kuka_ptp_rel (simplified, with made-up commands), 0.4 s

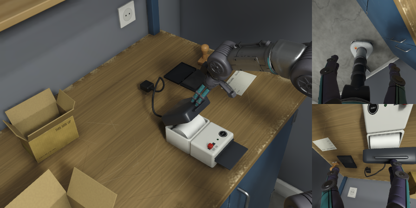R joints 142 14 -47 82 6 -38 -86, 322 -499 179, 11 -44 -89, 77 61 -20, 83, tips 0 -50 96, 8 50 96, -8 49 97. L joints 126 9 77 96 125 81 -9, 275 -19 188, 0 0 -100, 0 -100 0, 83, tips 0 50 96, 8 -49 97, -8 -49 97. Torso joints 321. Camera 482 213 794, -2 -74 -67, -100 8 -6

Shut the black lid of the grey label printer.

R: PTP_REL {A1 -4.42, A2 -1.62, A3 1.81, A4 7.29, A5 -0.62, A6 1.92, A7 2.11}
